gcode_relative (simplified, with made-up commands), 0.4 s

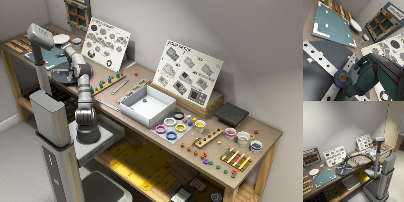R 363 506 945, -1 0 -100, 72 69 -1, 19, tips 14 17 91, 14 61 92, 5 37 62. Base. Camera -866 -1318 2248, 60 52 -61, 65 -76 -1

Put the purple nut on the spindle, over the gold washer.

G91 G1 X-0.3 Y0.3 Z23.5 A0.0 B0.0 C0.0 S19.1
